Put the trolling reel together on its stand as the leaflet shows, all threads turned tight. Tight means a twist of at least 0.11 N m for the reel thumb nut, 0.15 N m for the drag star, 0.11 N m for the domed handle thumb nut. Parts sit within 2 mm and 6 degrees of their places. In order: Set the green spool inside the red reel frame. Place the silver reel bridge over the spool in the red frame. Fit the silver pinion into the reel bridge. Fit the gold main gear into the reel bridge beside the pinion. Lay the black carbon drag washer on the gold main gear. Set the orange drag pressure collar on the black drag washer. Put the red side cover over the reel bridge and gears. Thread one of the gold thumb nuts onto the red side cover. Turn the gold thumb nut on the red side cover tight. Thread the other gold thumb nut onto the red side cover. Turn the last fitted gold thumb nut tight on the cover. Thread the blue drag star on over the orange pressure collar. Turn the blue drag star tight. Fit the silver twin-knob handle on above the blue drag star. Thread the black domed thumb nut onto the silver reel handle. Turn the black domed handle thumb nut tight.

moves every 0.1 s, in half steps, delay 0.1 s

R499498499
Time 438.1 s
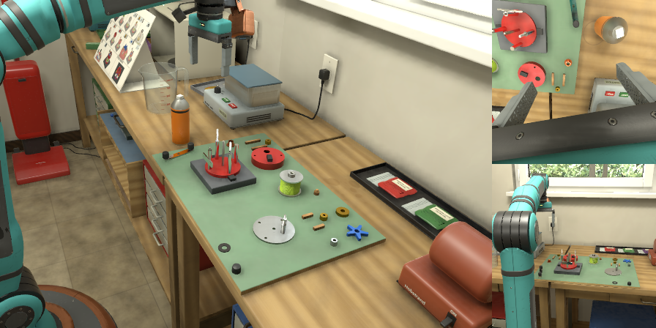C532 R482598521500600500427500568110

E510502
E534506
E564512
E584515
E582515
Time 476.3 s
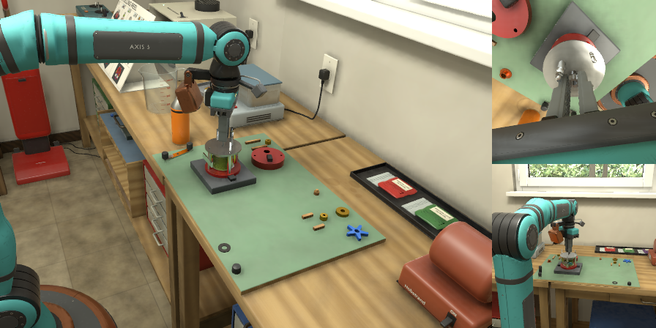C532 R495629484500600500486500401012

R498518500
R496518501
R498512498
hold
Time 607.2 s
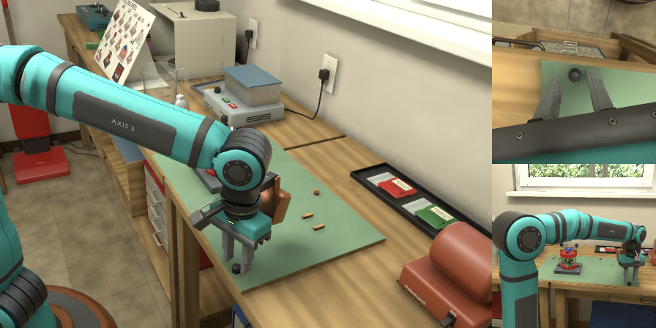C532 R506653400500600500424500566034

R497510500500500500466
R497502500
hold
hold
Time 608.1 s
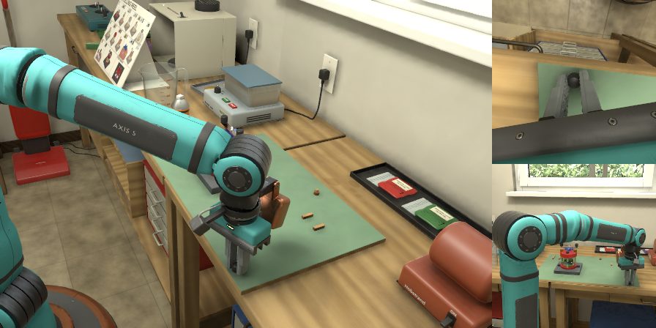C532 R506654401500600500424500565016

R491422590500436500500
R489418620500420500500
R487420639502408499500
R484422651502402499500
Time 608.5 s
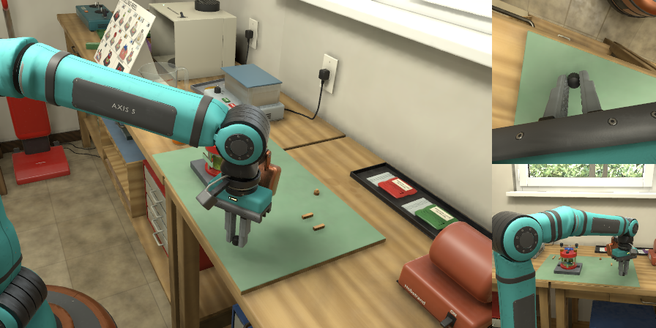C532 R505642414500600499407500537016

R485426654502400499500
R484426657502400500500
R483426657502400502500
R484426659502398502500
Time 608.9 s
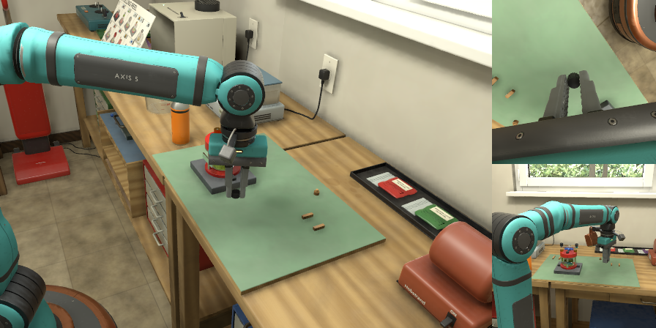C532 R504632435500600499400500491016

R483426658502398502500
R484428658502398501500
R483432659502400501500
R483442656503402500500
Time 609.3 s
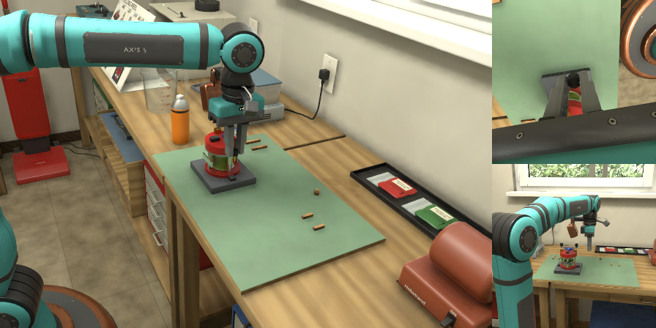C532 R502621459500600499419499441016

R487468642500412500500
R489494620500424500500
R491520584500448500500
R493532550
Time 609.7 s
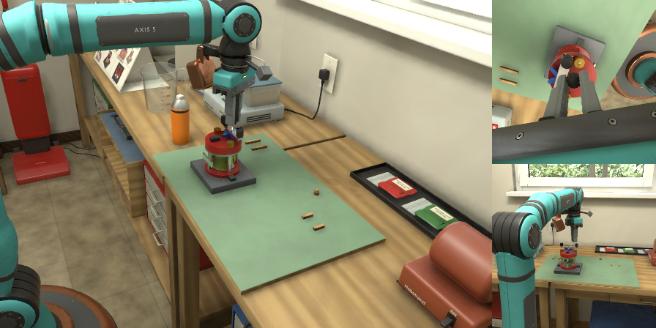C532 R500615481500600499456499410016

R496526521
R496516508
hold
hold
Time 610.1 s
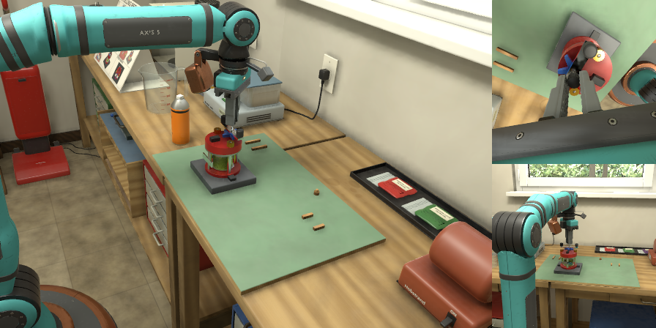C532 R499619487500600499468500405016

hold
hold
R497504499
R498510501
R498516501
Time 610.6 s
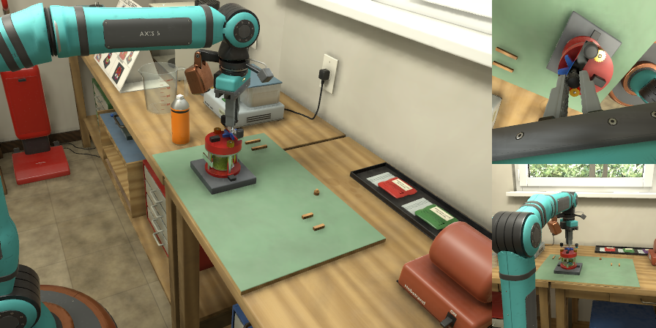C532 R499620487500600500468500405016

R498518501
R497514499
R497508499502508499500
R497502499500544500500
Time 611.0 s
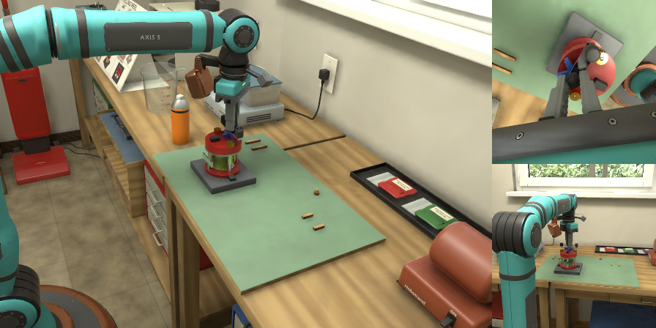C532 R499623487500600500467500405017

R497500499500588500500
R497500499500624500500
R497500499500642500500
R497500500500650500500
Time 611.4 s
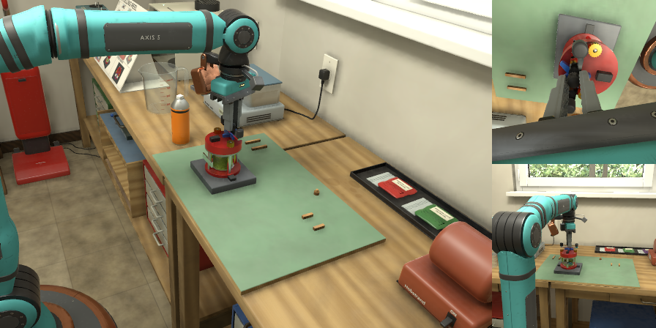C532 R499623487500600500431500428016

R498500499500652500500
R498500499500652500500
R498500499500652500500
R498500500500652498500
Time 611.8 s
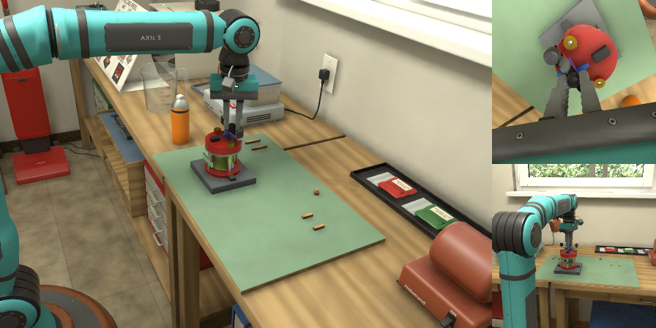C532 R499623487500600500400500500016

R496500498500652498500
R496500499499652498500
R497500499500654500500
R497500500500654500500
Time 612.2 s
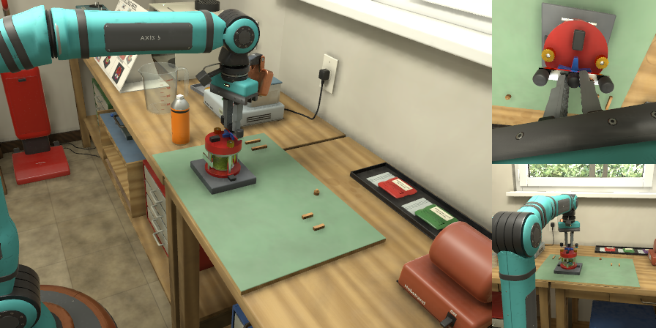C532 R500623487500600500430500572016

R496500499500654500500
R496500500500652500500
R496500499500652500500
R496500500500652500500
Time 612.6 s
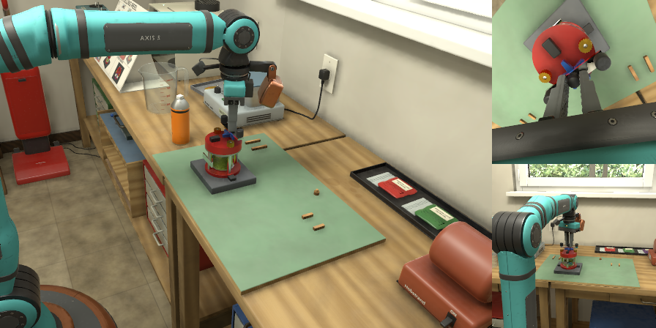C532 R500623487500600500504500600016

R496500501500652500500
R496500501500652500500
R496500500500652500500
R496500501500652500500
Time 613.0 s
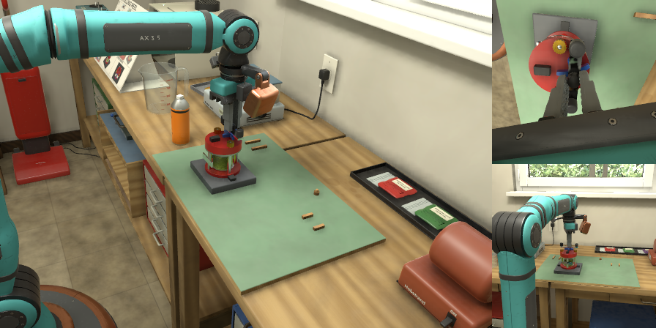C532 R500623487501600500575500566016

R497500500500652500500
R497500501502652501500
R498500502502652502500
R498500502502652502500
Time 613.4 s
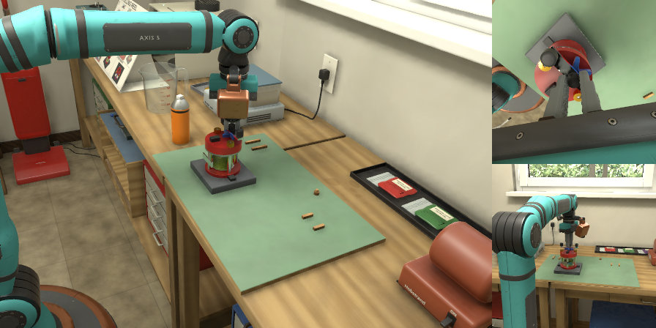C532 R499623487501600500598499482016

R498500500500652502500
R498498501500626500500
R498498501500582500500
hold
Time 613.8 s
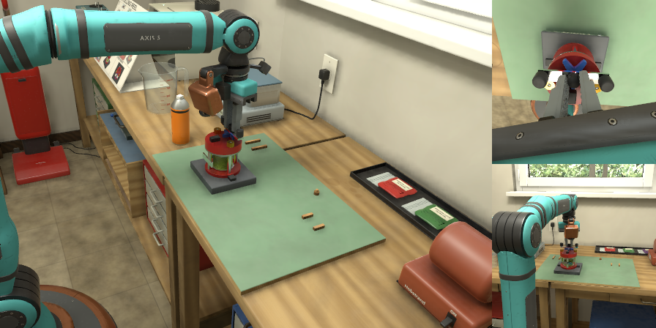C532 R499623487500600500568500426016

hold
hold
hold
R497498500500500500510
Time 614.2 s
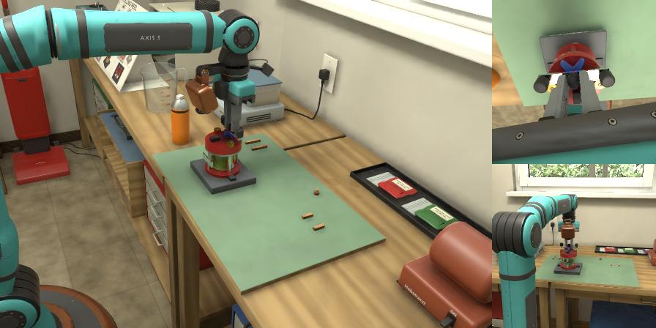C532 R499623487500600500559500419016

hold
hold
hold
hold
R498498499500472500500
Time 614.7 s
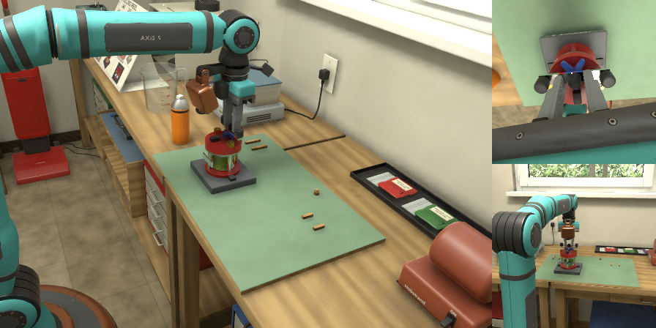C532 R499623487500600500559500419026

R498498499500426500500
R498498499500384500500
R497496500500360500500
R497496500500350500500
